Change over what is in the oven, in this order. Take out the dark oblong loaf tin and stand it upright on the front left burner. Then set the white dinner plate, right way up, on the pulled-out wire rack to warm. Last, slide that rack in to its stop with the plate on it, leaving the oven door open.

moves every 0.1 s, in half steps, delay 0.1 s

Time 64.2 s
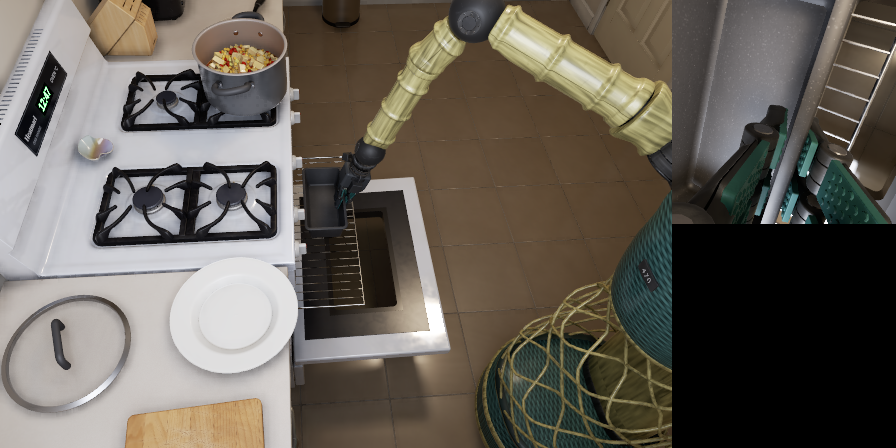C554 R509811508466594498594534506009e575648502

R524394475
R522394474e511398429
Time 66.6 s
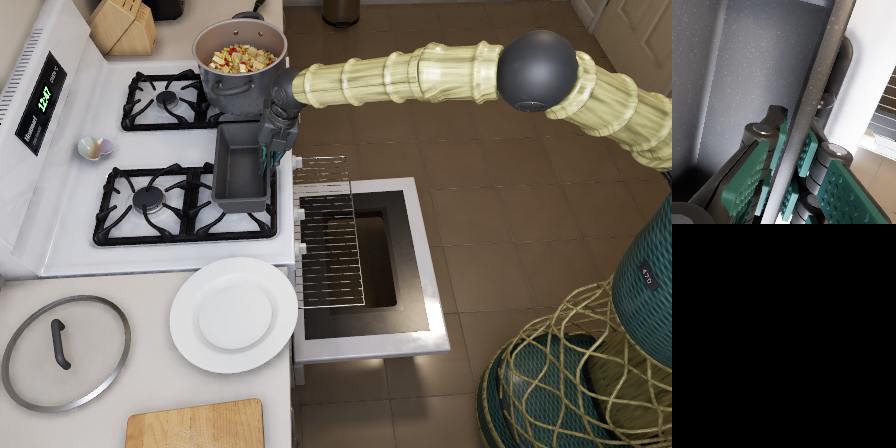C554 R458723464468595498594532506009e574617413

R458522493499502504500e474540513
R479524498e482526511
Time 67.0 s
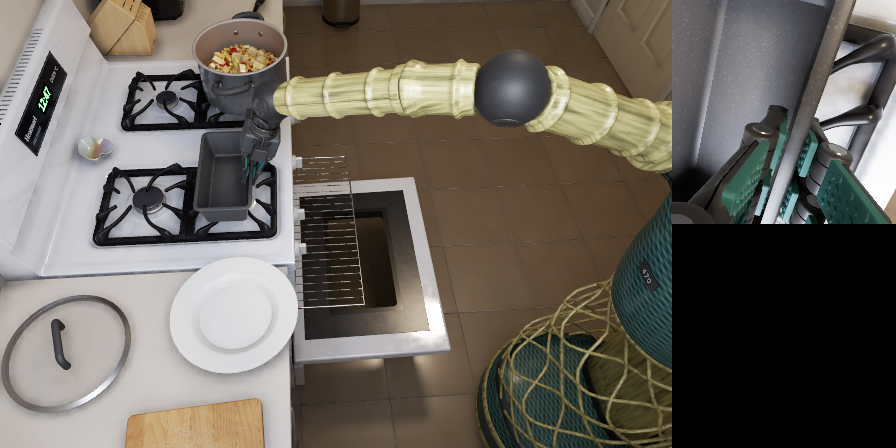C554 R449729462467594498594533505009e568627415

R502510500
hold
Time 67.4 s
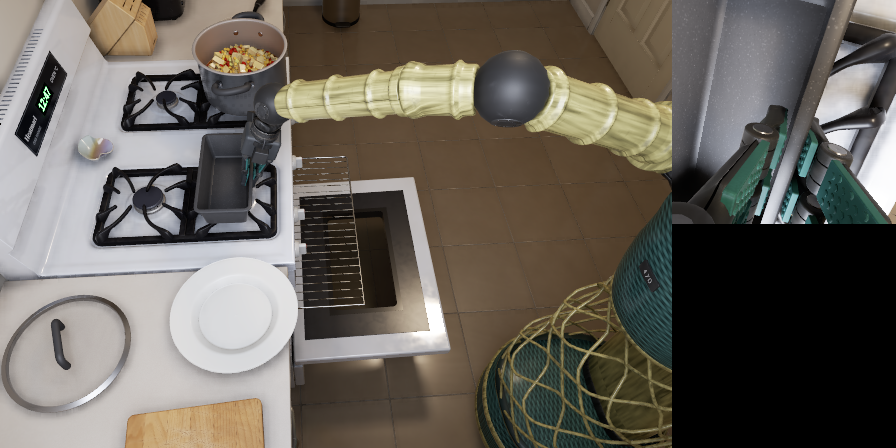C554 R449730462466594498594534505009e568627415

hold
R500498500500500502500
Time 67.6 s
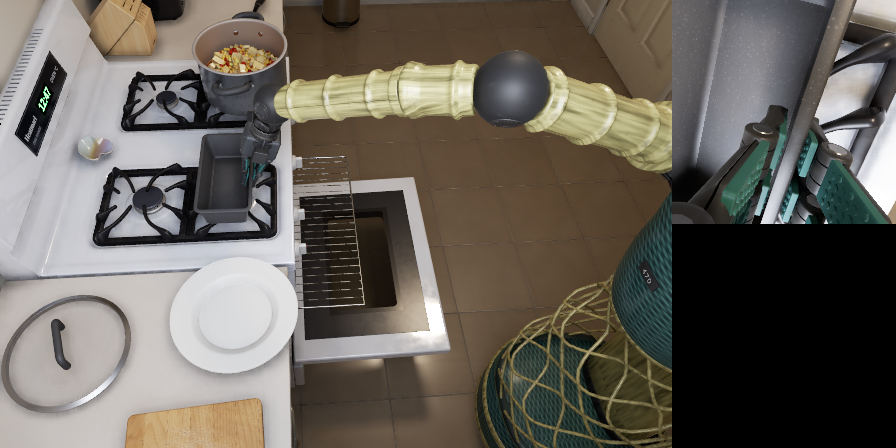C554 R449730462467594498594533505009e568627415

hold
R500500500500500500525
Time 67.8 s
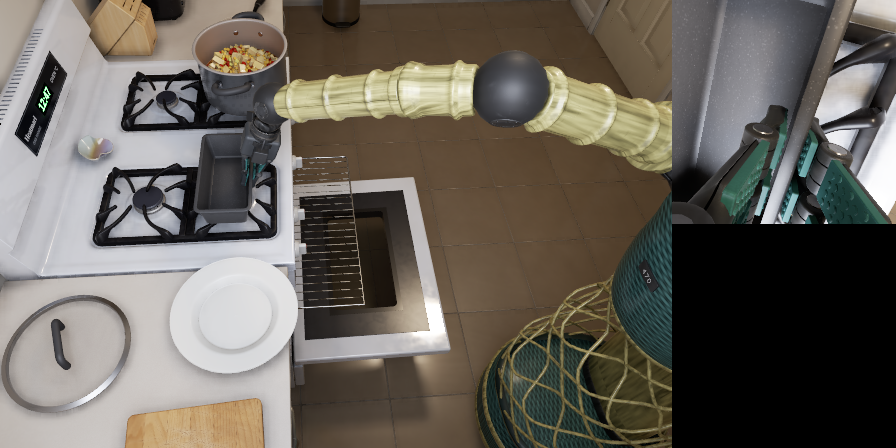C554 R449730462466594498594534505009e568627415

R500500500500500500500
hold
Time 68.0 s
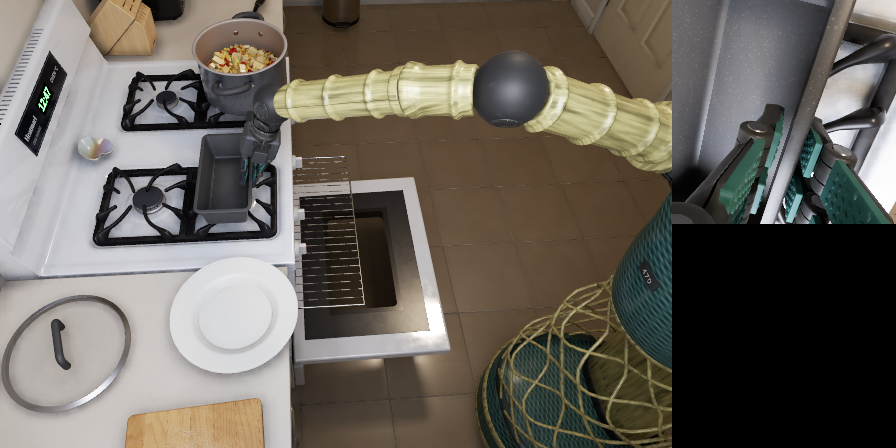C554 R449730462467594498594533505023e568627415

hold
R502494500
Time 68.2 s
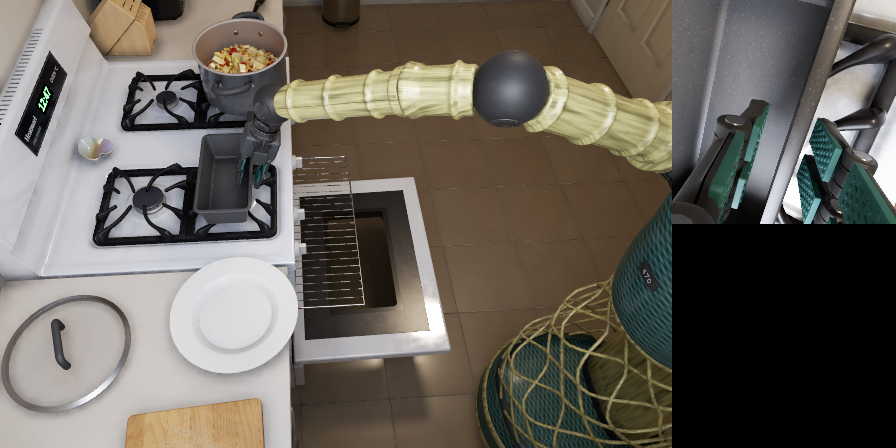C554 R449731463466594498594534505034e568627416

R508484499
R516466497
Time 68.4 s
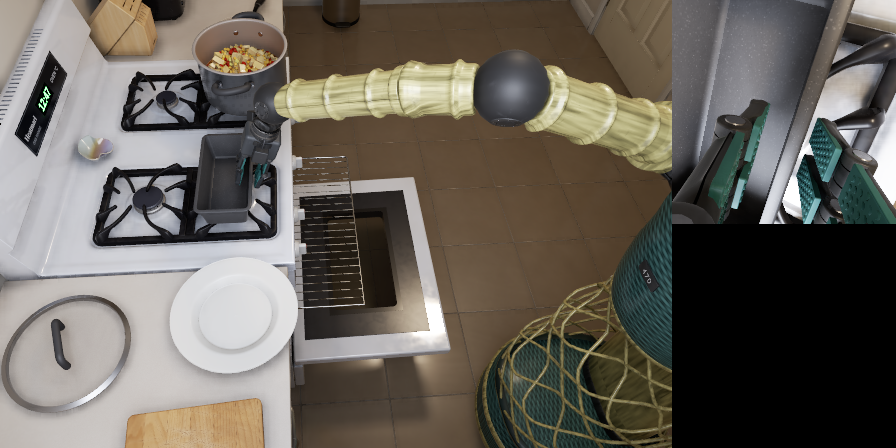C554 R450730463466594498594534505034e568627416

R523440494500500502500
R531434480501500508500
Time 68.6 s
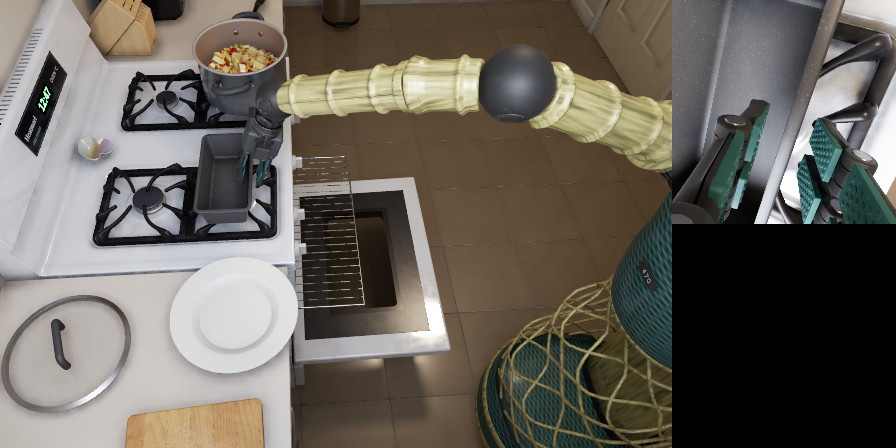C554 R451726462466594498594534505034e569624415

R536456451502502522500
R539486424502504532500
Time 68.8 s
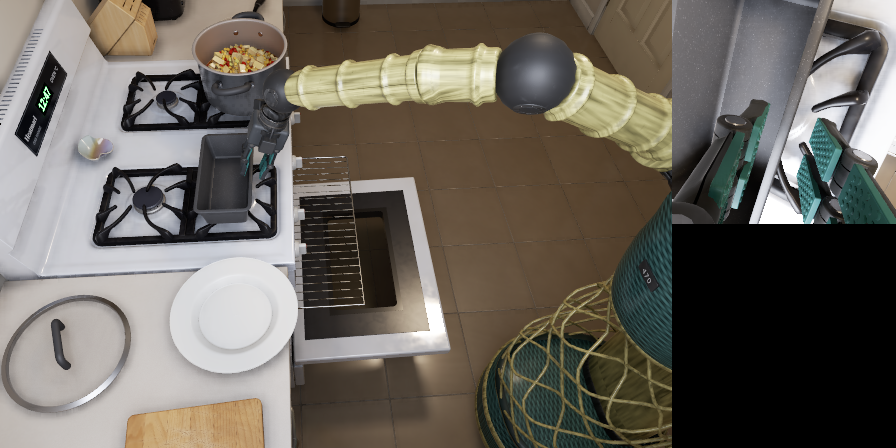C554 R455719460461592498592539505034e574618412

R540500409502504534500e566412494
R539504414503504530500e556418530
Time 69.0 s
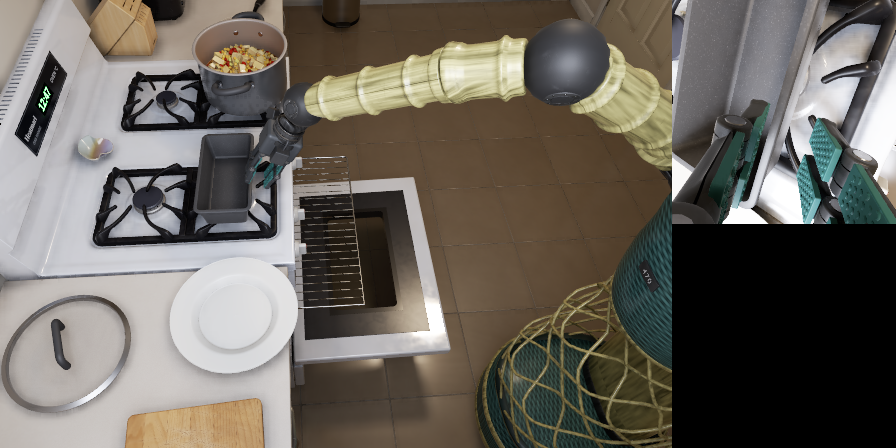C554 R459718450450586500586550504034e580609408

R531504433502502522500e539440546
R522506451501500516500e523460557
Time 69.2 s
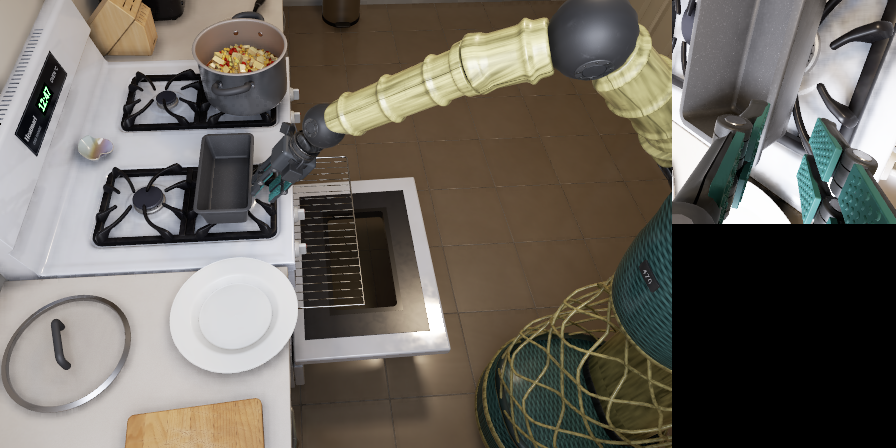C554 R463719441441581502581559504034e587600411

R517506458500500512500e511468583
R519508460500500510500e506474621
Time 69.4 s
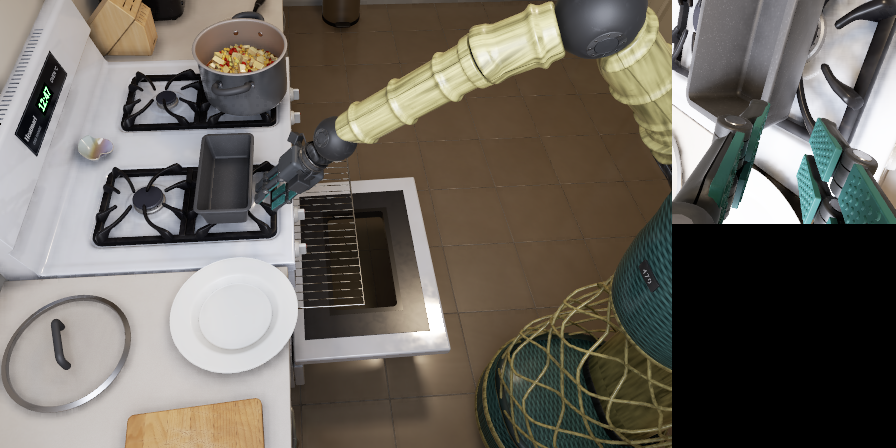C554 R465720437436577502577563504034e589596417

R523508459500500512497e500488646
R524508453501500514497e495504641
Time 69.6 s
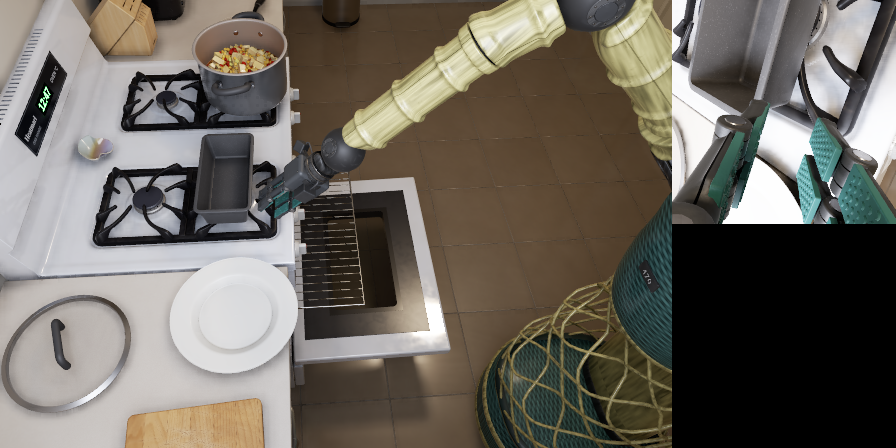C554 R467721432434575503575566504034e590592429

R523510445501500516500e490516614
R525514438501500518500
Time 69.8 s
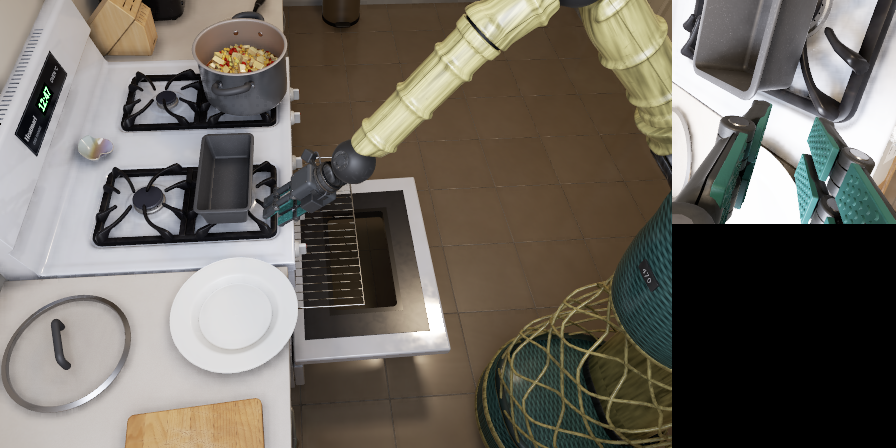C554 R470722427430571504571570504031e590592443

R535520424500498522500
R545530414499498527500
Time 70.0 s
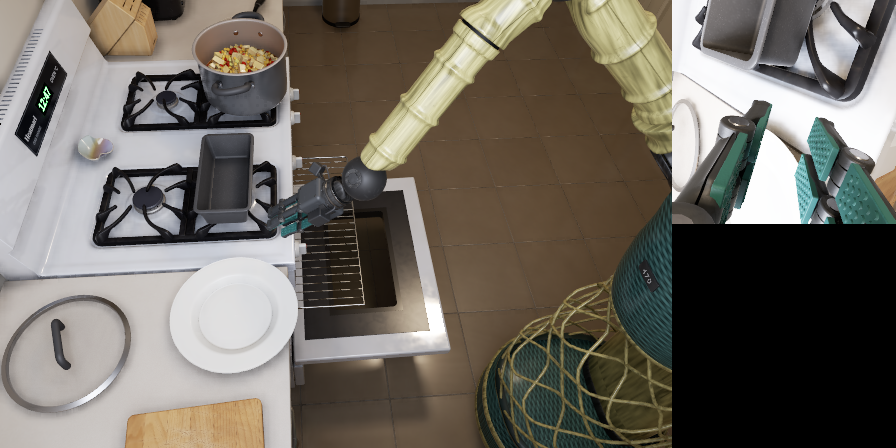C554 R473723420425566504566575505031e588595452

R549536412499498531500
R549542410498496533500
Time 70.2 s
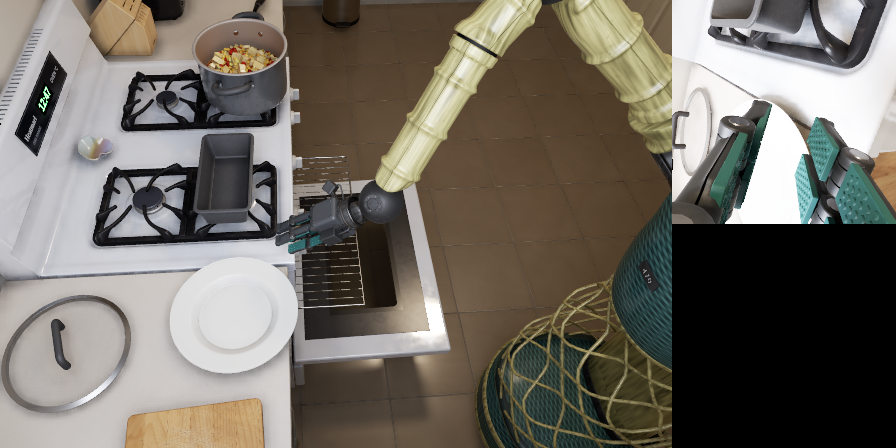C554 R478727411418558504558582505031e585600458

R551544409496494535500
R549546414494492536500e444574461
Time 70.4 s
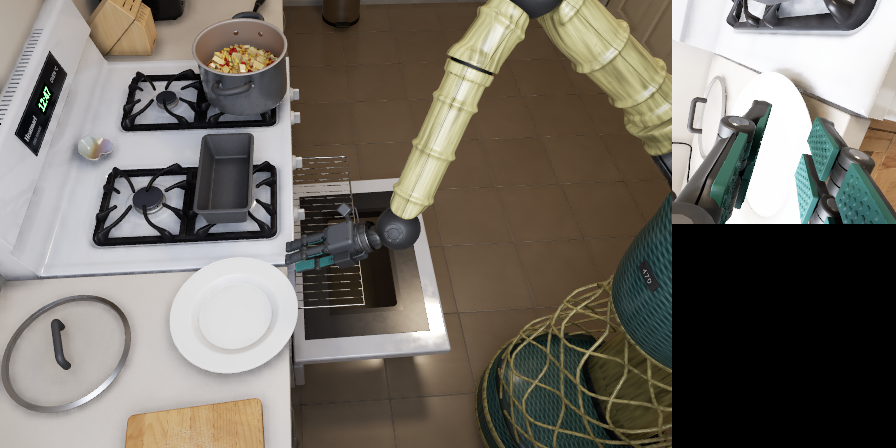C554 R483731401412547502547588505031e580606458

R544544419492492534500e448574449
R537542426493494530500
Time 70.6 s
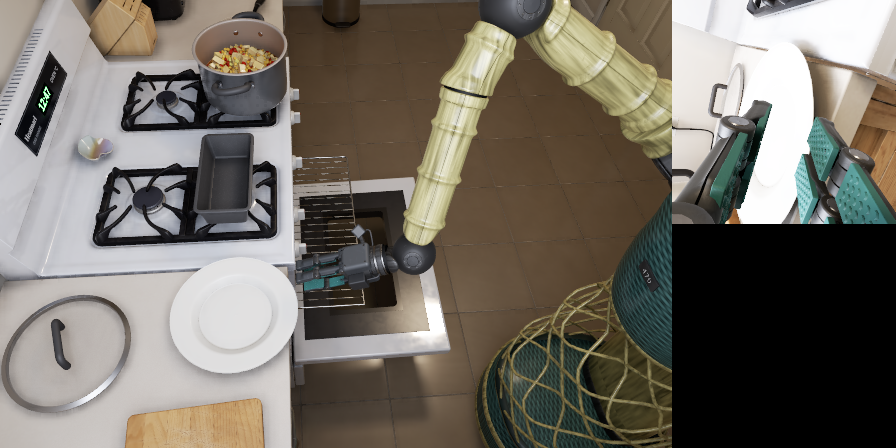C554 R488735392406535499535594504031e574614454

R529532446494494521500
R518522466497496515500
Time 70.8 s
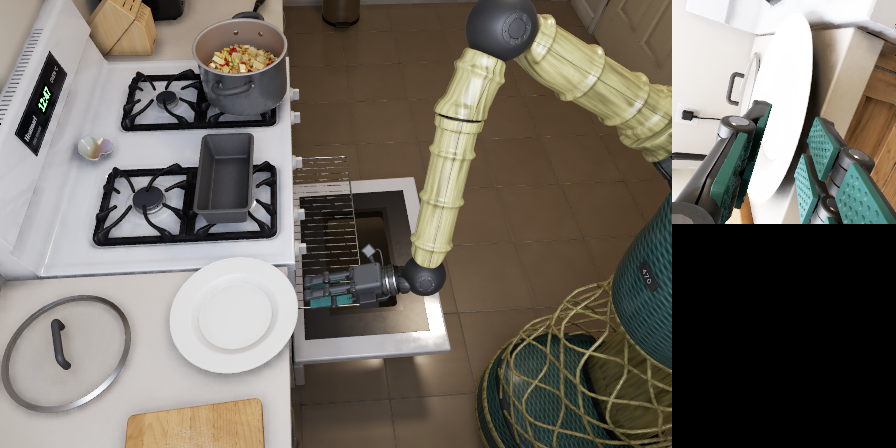C554 R492739384403526496525597502031e569621449

R508512486
hold
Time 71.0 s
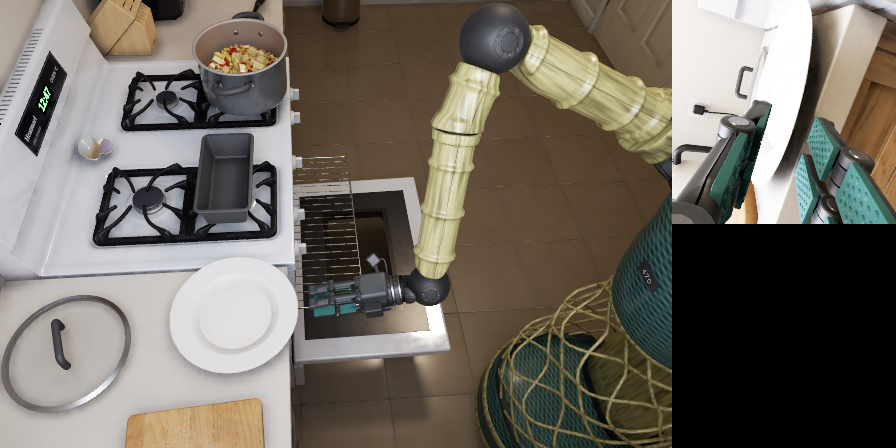C554 R493741382402521495521598501031e567625446

hold
R502500500
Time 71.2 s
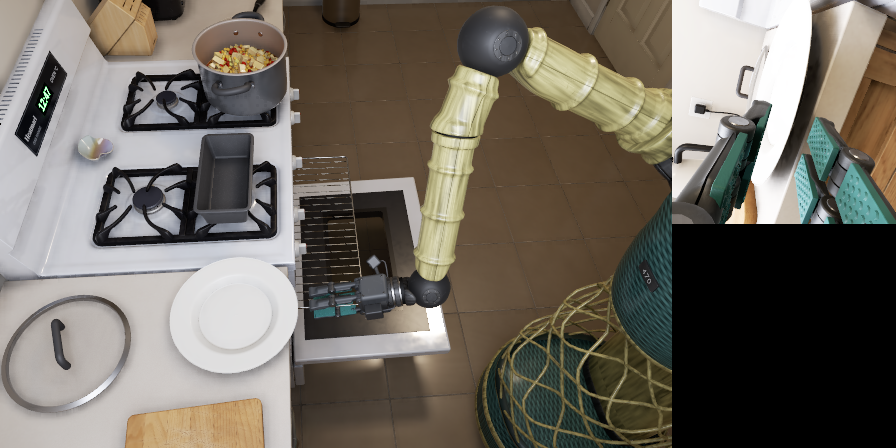C554 R493741381402521495521598501031e566626445

hold
hold
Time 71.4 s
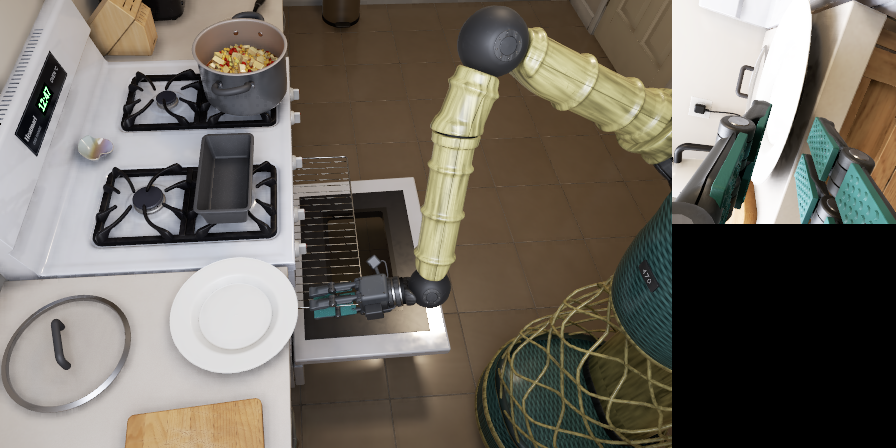C554 R493741381402521495521598502031e566626445

R500502502
hold
hold
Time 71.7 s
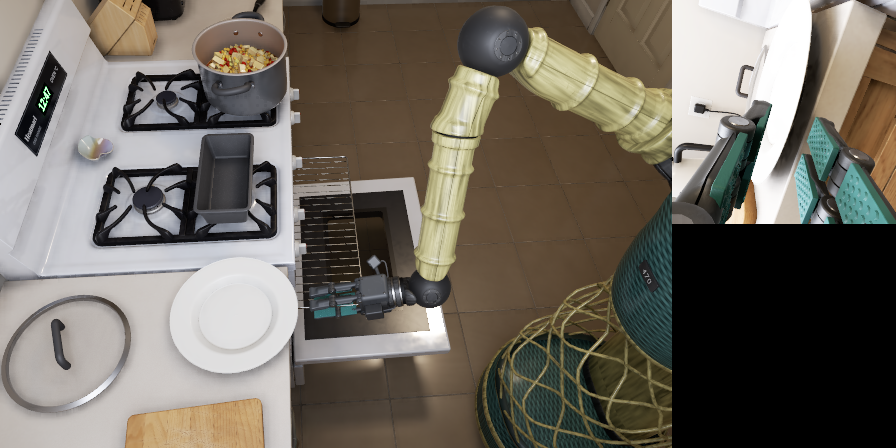C554 R493741381402521495521598502031e566626445

hold
R487506498500500500494
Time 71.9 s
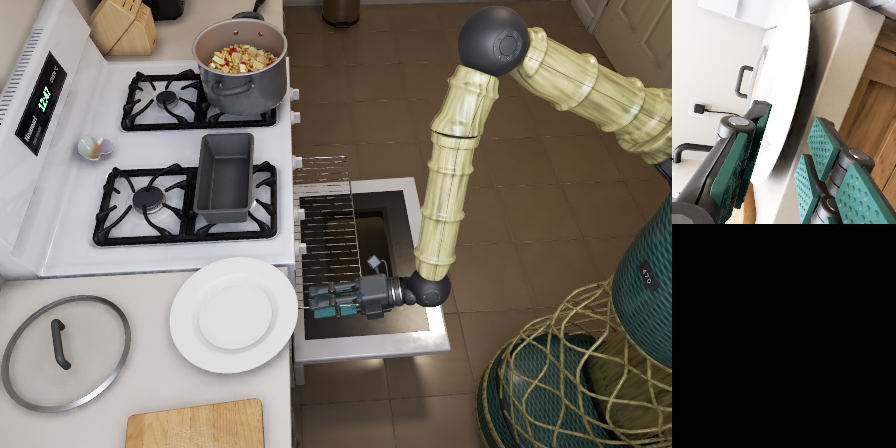C554 R493741382402521495521598502031e566626445

R471512499500500500488
R461516499
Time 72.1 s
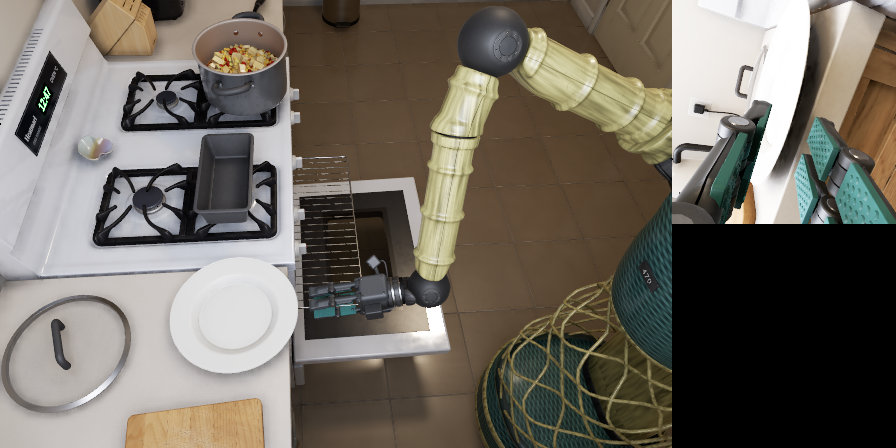C554 R493741382402521495521598502029e566627445

R455514498
R455510498
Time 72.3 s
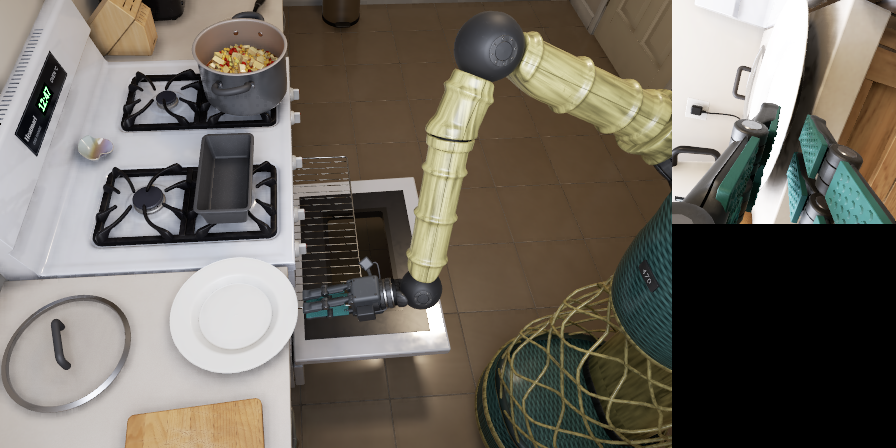C554 R488743382402521495521598502019e565629444

R459504497
R465504498
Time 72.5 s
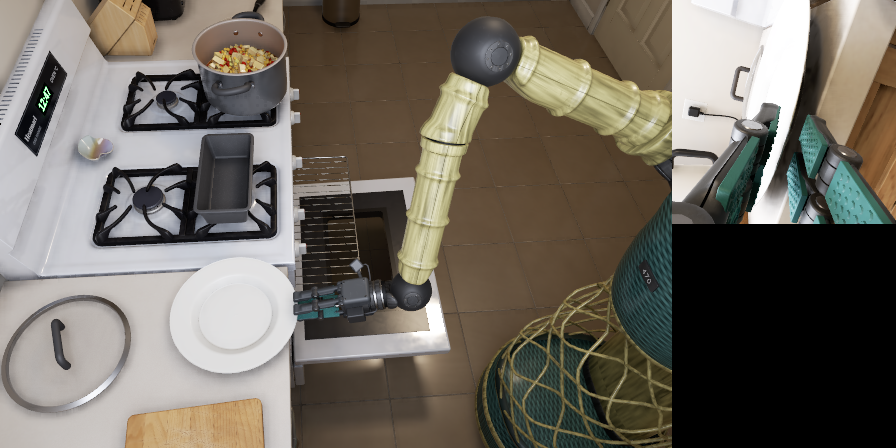C554 R483744381402521495521598502019e564631444

R469502498
R477500498
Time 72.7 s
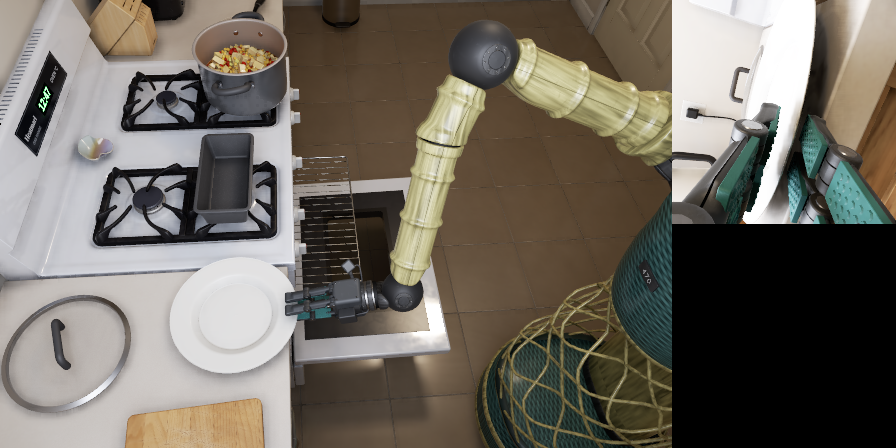C554 R479745381402521495521598501019e563632444

R486498499
R494500499
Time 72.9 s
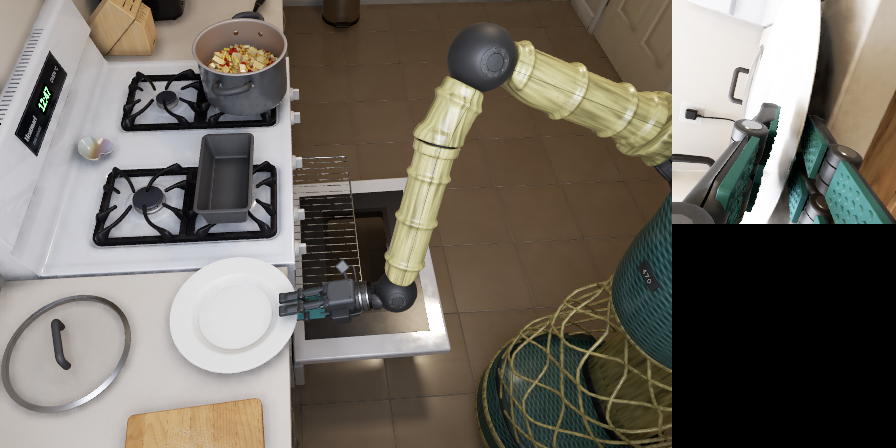C554 R476745381402521495521598502019e563633444

hold
hold
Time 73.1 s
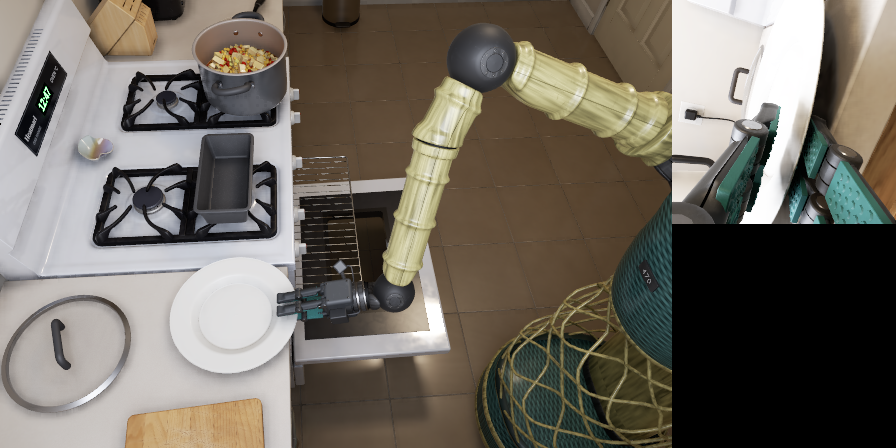C554 R475745381402521495521598502019e563634444

R502500500500500500481
hold
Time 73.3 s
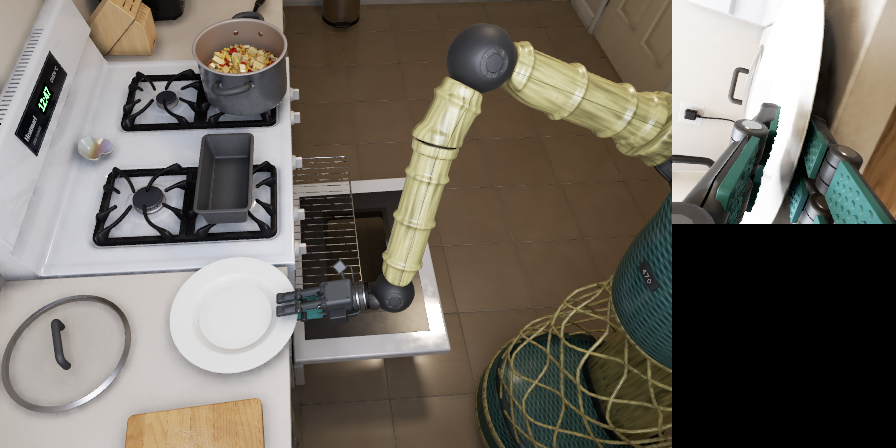C554 R475745381402521495521598502019e563634444

hold
hold
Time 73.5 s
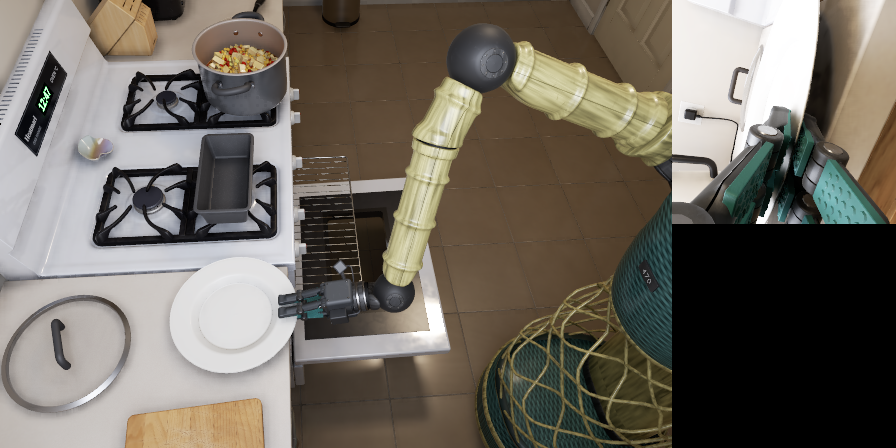C554 R476745381402521495521598502004e563634444

R500494500
R500486500499500504500
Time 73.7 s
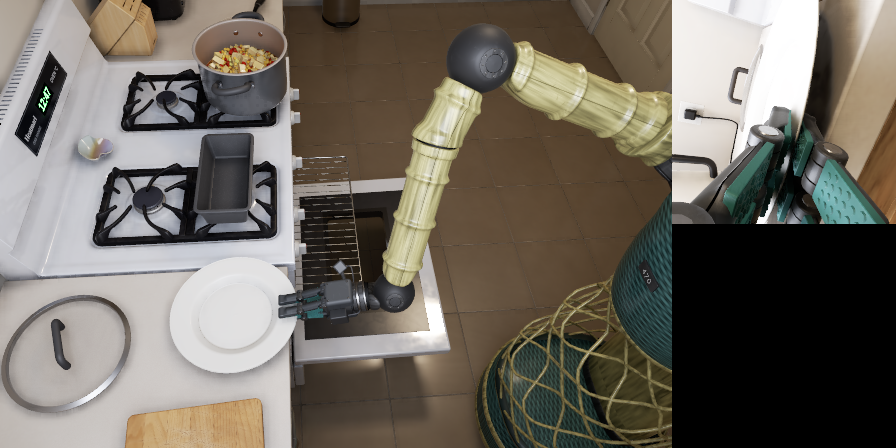C554 R476745381402521495521598502004e563634444

R502476500499500508500
R508468501500500510500
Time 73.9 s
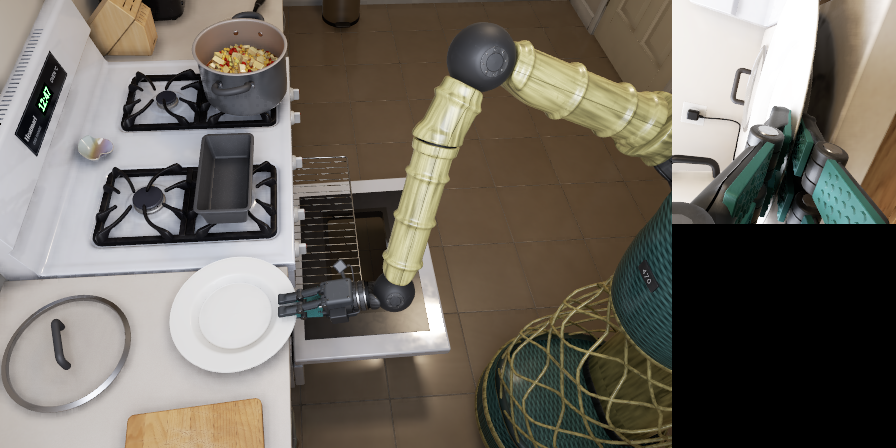C554 R475744381402520495520598501004e563633444

R514462499498500513500
R516460499499500514500
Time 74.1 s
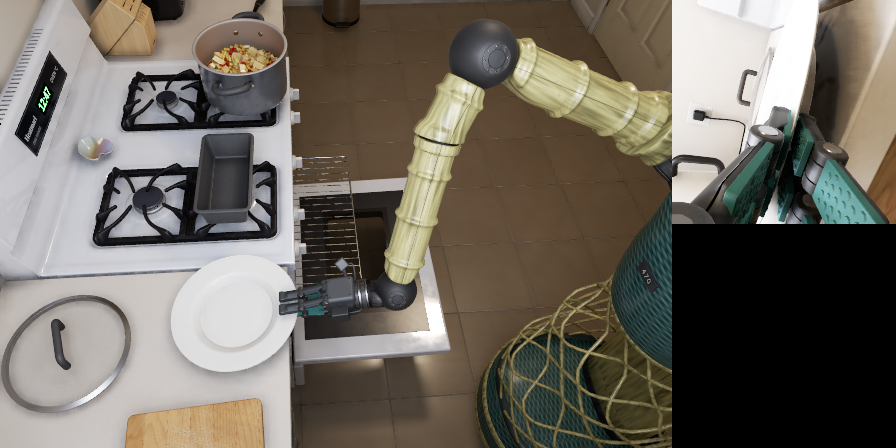C554 R476741381402518495518598501004e564632444

R514472501499500514500
R508482501
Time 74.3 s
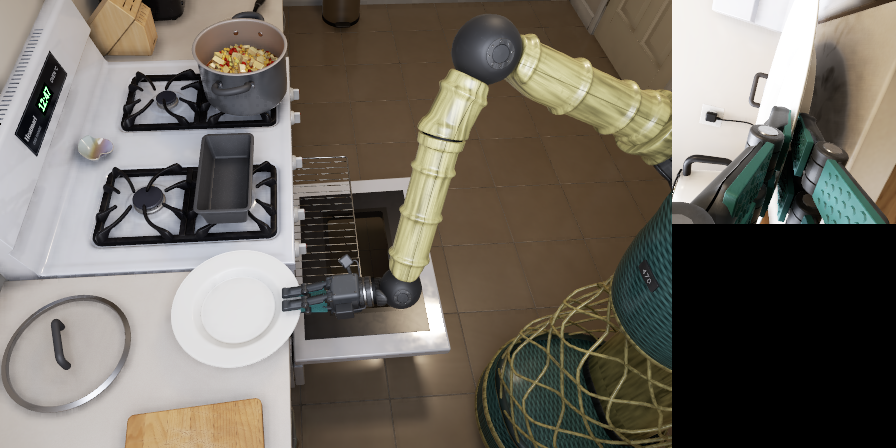C554 R478737381401514494514599501004e564630445

hold
hold
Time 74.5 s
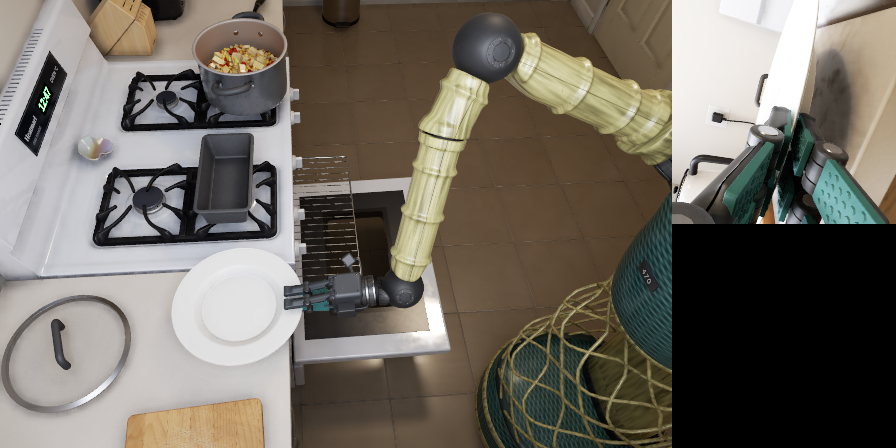C554 R479736381401513494513599501004e565629445

R502496500499500508500
hold
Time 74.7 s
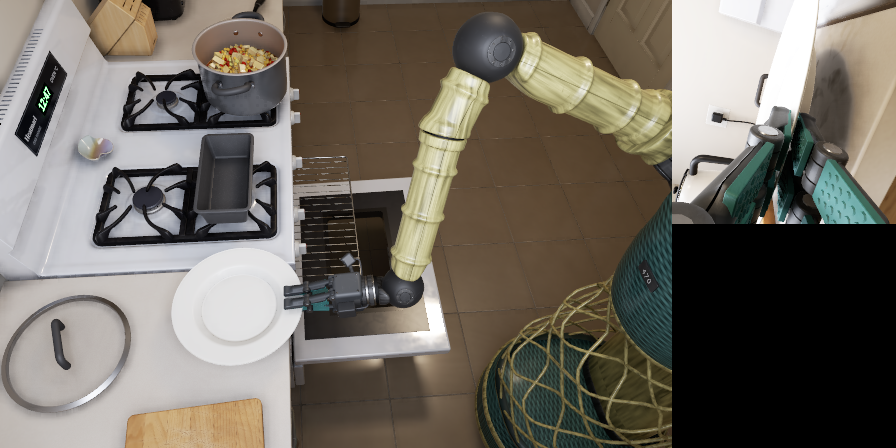C554 R479736381401512494512599500004e565629445

hold
hold
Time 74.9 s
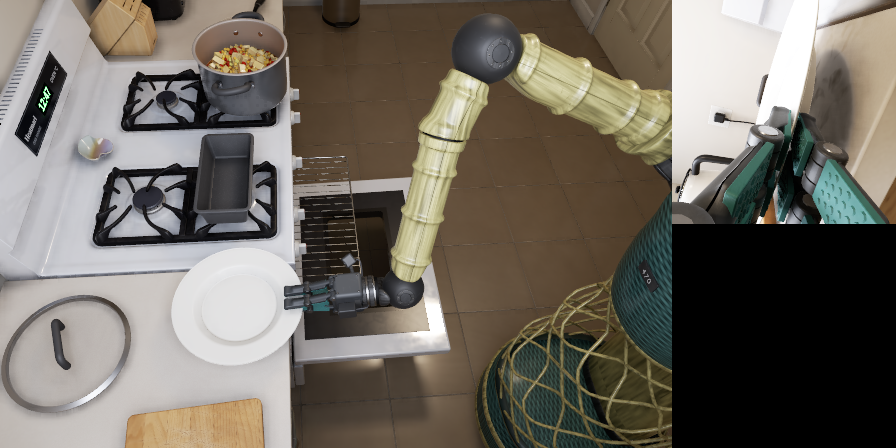C554 R479736381401511494511599500004e565630445

hold
R500494500
hold
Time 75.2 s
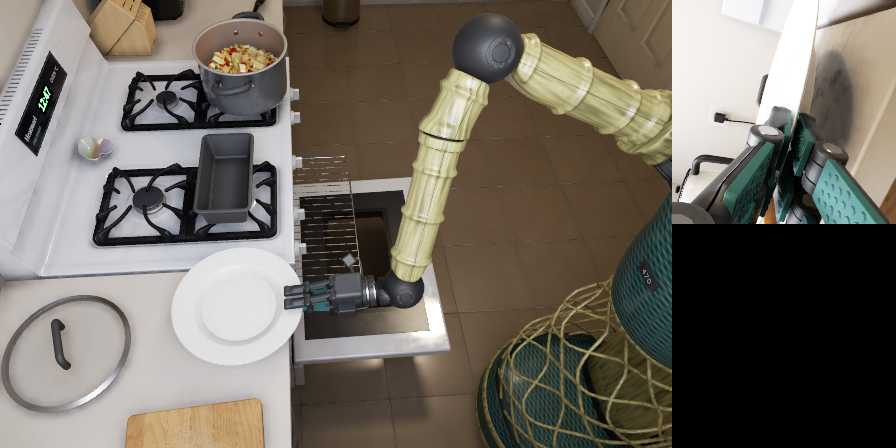C554 R479736381401511494511599500004e565630445

hold
R502494498499500506500
Re501498492
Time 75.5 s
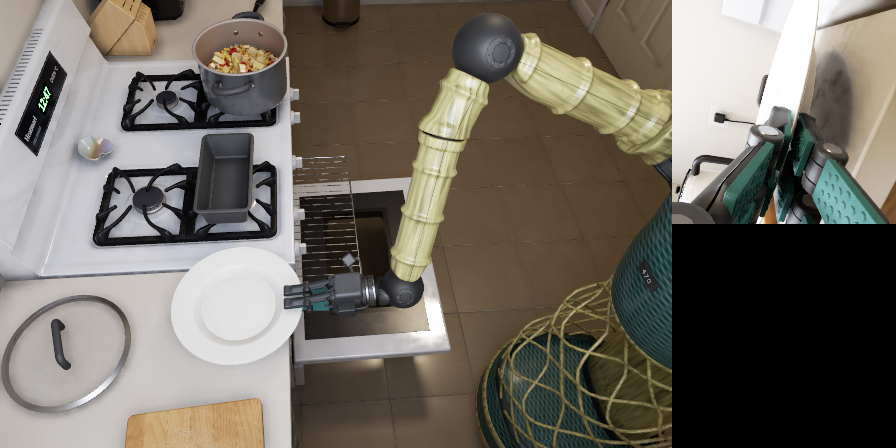C554 R479736381401511494511599500004e565629445

hold
R509496506501500506500
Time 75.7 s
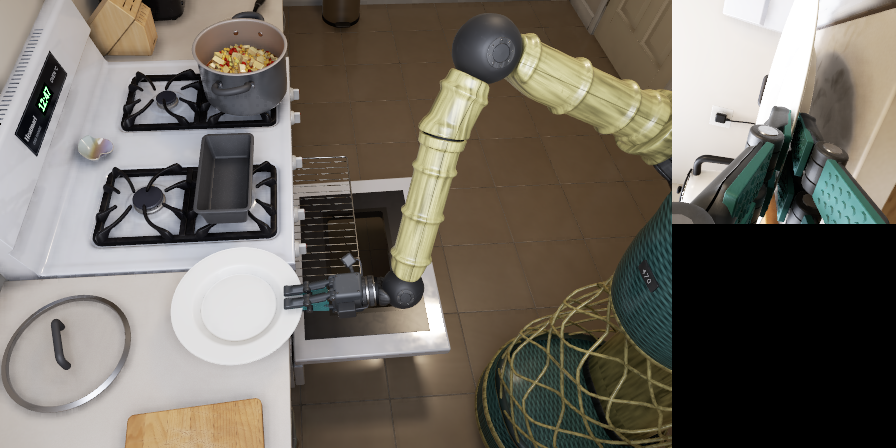C554 R479736381401511494511599500004e565629444

R521494516
R540492531
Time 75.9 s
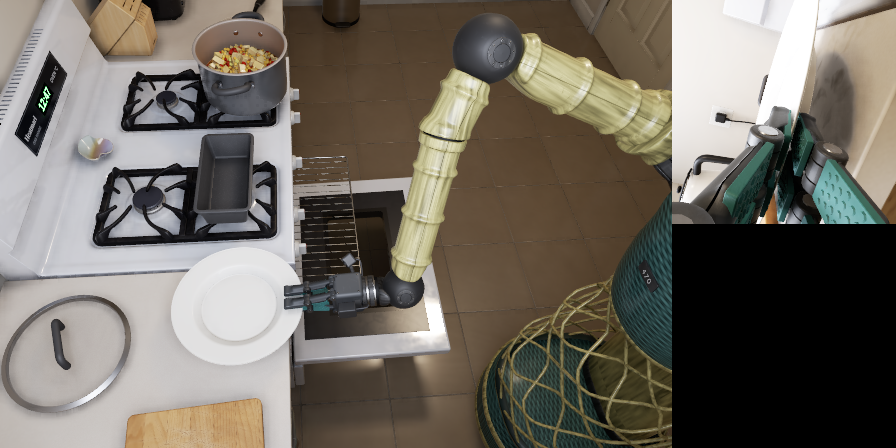C554 R480736381401511494511599501004e565629444

R560490548
R576492561
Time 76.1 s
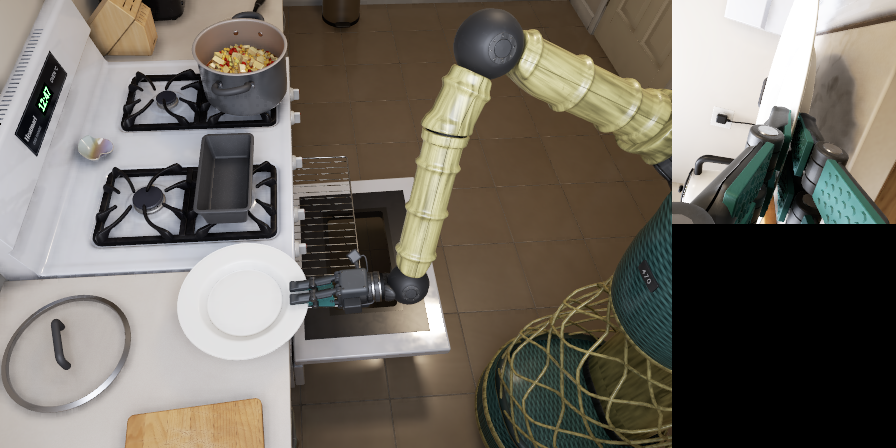C554 R483735385401511494510599501004e566628447

R584492568e516474546
R586494570e518472545
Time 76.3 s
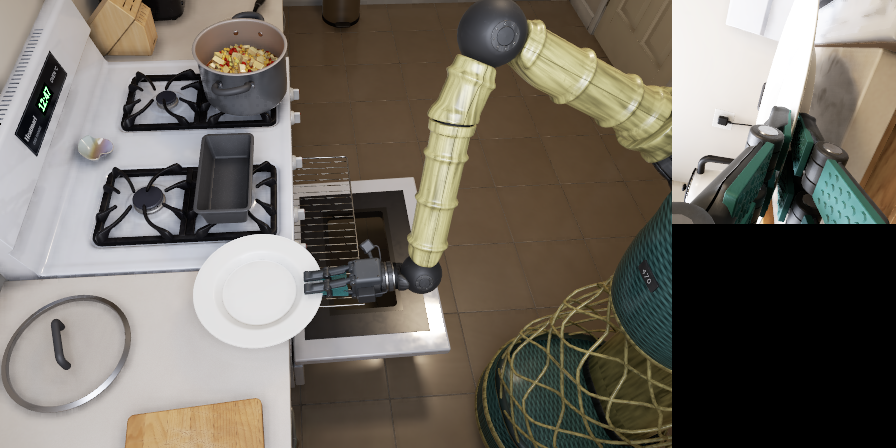C554 R491734391401510494510599501004e567625452

R586496570
R586498572
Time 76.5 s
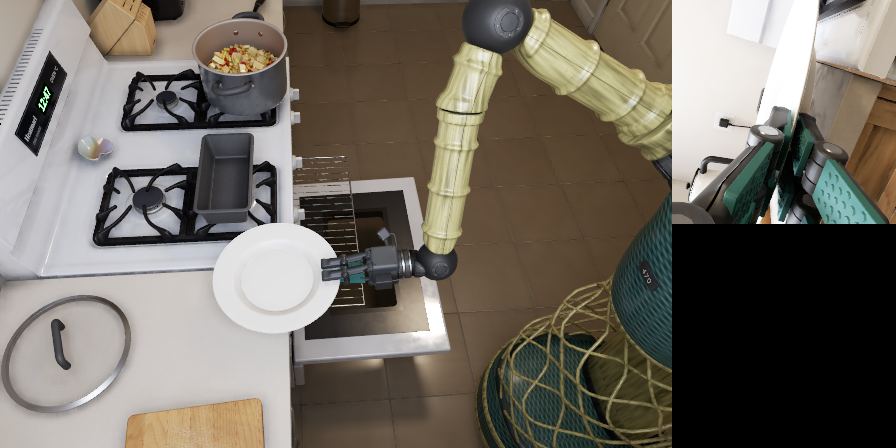C554 R501734398401511494511599501004e570622457

R585502574
R585506574
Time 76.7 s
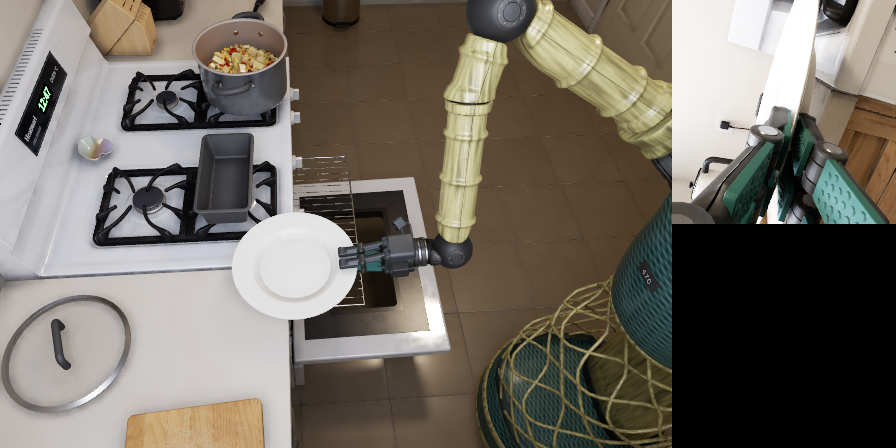C554 R510734406401510494510599501004e572621463

R583512574
R581520575e504512544
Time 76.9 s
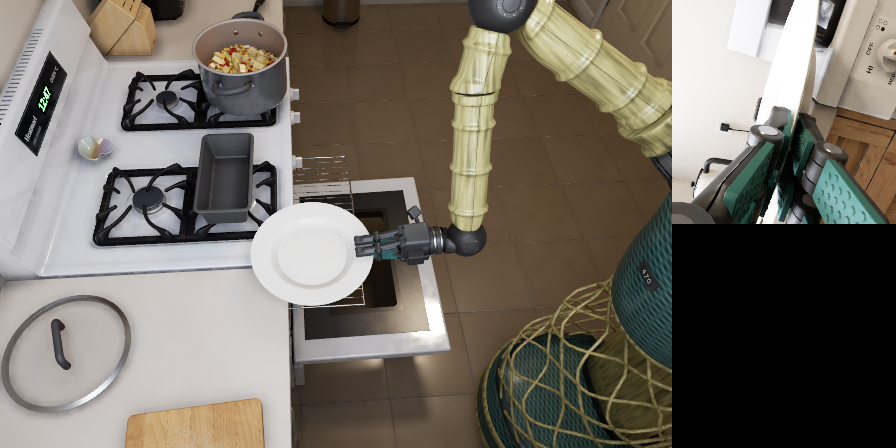C554 R519735414401510494510599501004e573620469

R579528577e500522543
R575534578e491534542
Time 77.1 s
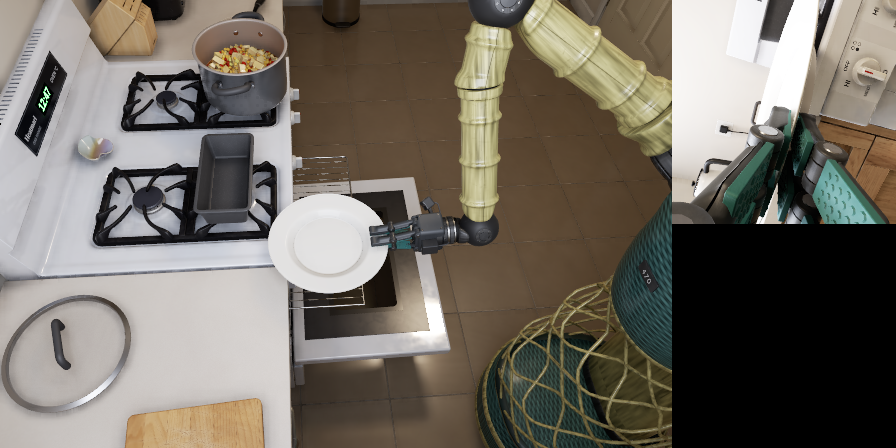C554 R528737422401510494510599501004e574621474

R567544577e486546543
R559554577e481560540
